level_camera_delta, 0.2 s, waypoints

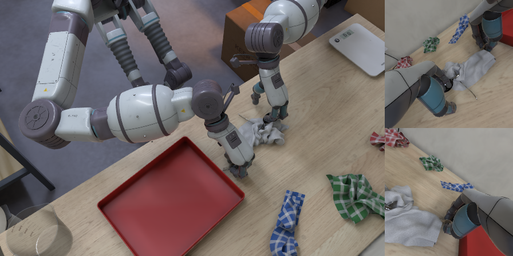R 125 917 408, 0 100 0, 61 0 -80, 8, tips 22 42 153, 30 71 155, 6 71 155. L 229 910 600, -10 99 12, -61 -16 78, 45, tips 21 -25 153, 30 -91 154, 6 -91 154. Base. Camera 1790, 0 87 50, 100 0 0

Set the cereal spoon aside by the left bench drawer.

R500500500500500500492t499505500i500494500m500495500 L500503500501500501501t500500500i500499500m500499500 B500500500
